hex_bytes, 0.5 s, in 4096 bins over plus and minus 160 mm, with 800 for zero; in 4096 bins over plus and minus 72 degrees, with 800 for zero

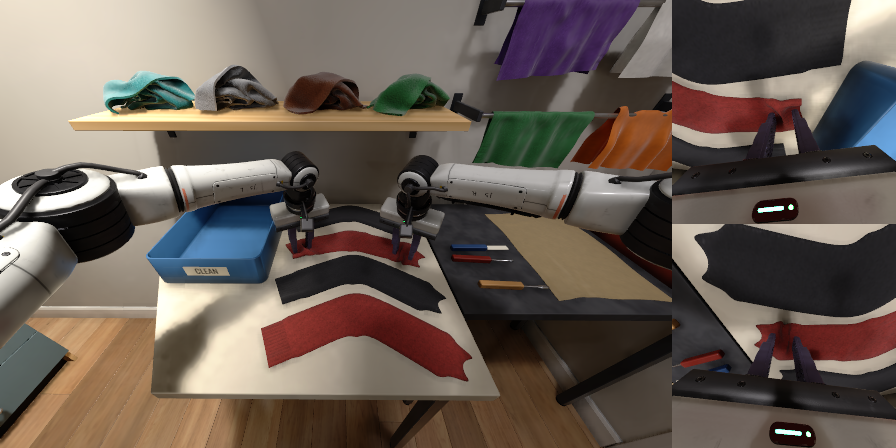R 185 436 440, 12 97 21, -86 0 51, 32. L -98 435 465, -10 97 23, -91 0 -42, 30. Base. Head 0 38. Camera 452, 0 61 79, 100 0 0

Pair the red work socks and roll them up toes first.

7F97FB8087FF801800CB48037F88007F48017FAD1B800800800800800
